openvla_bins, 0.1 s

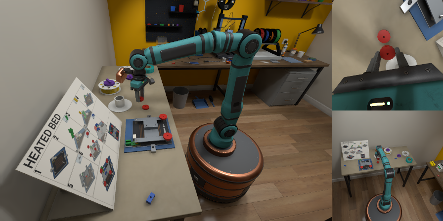R -151 -74 893, -6 79 61, -36 55 -75, 41. Camera 563, 6 -79 -61

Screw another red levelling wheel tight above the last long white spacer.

128 140 111 128 130 130 71
